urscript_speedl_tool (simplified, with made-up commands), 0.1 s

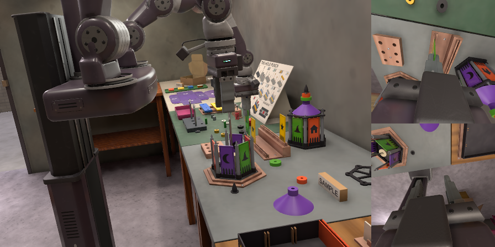R 75 179 761, 0 100 0, 15 0 -99, 52. L 216 348 1299, 0 100 0, 99 0 11, 1. Base. Camera 475, -3 27 96, 99 11 0

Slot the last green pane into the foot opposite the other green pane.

right: speedl(in_tool([0.000, 0.000, 0.000, 0.00, 0.00, 0.00]), a=5)
right: rq_move(114)
left: speedl(in_tool([-0.150, -0.102, -0.013, -0.01, 0.00, 0.69]), a=5)
left: rq_move(254)
set_base([0.000, 0.000, 0.00])
